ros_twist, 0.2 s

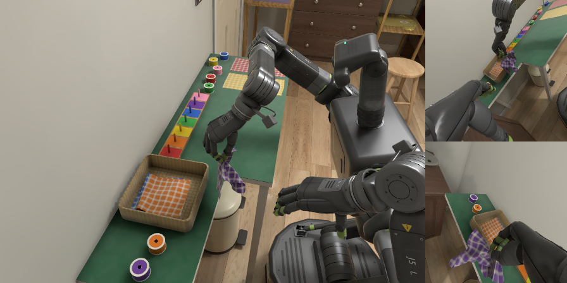R 480 90 994, 0 0 -100, 93 38 0, 0, tips 16 40 125, 21 54 125, 5 52 123, -12 63 122, -28 65 109. L 287 336 1083, 0 0 -100, -86 52 0, 96, tips 15 12 123, 21 -106 124, 4 -106 125, -13 -107 122, -28 -104 102. Base. Camera 446 702 1598, 7 -74 -67, -100 -9 -1

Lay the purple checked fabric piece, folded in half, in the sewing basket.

right_twist: {linear: {x: 0.011, y: 0.102, z: -0.004}, angular: {x: -0.01, y: -0.02, z: -0.40}}
right_gripper: {position: 0.000}
right_thumb: {thumb_x: 0.000, thumb_y: 0.000, thumb_z: 0.000}
right_index: {index_x: 0.000, index_y: 0.000, index_z: 0.000}
right_middle: {middle_x: 0.000, middle_y: 0.000, middle_z: 0.000}
right_ring: {ring_x: 0.000, ring_y: 0.000, ring_z: 0.000}
right_little: {little_x: 0.000, little_y: 0.000, little_z: 0.000}
left_twist: {linear: {x: -0.002, y: 0.000, z: 0.000}, angular: {x: 0.00, y: 0.00, z: 0.00}}
left_gripper: {position: 0.096}
left_thumb: {thumb_x: 0.000, thumb_y: 0.000, thumb_z: 0.000}
left_index: {index_x: 0.000, index_y: 0.000, index_z: 0.000}
left_middle: {middle_x: 0.000, middle_y: 0.000, middle_z: 0.000}
left_ring: {ring_x: 0.000, ring_y: 0.000, ring_z: 0.000}
left_little: {little_x: 0.000, little_y: 0.000, little_z: 0.000}
cmd_vel: {linear: {x: 0.000, y: 0.000}, angular: {z: 0.00}}
